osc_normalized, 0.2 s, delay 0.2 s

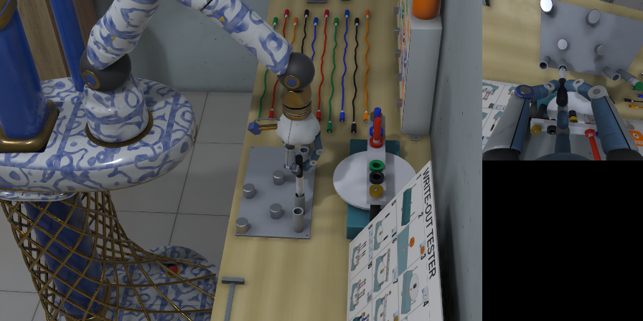R 483 -127 154, 0 0 -100, 38 92 0, 10, tips 0 -13 146, 11 6 147, -12 7 146. Base. Camera 544 -1331 1302, -11 72 -68, 99 8 -7

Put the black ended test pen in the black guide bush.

[0.178, -0.008, 0.127, -0.002, -0.005, -0.043, 1.00, 0.000, 0.006, -0.006, -0.006, 0.000, -0.006, 0.006, -0.006, -0.006, 0.000, 0.000, 0.000]
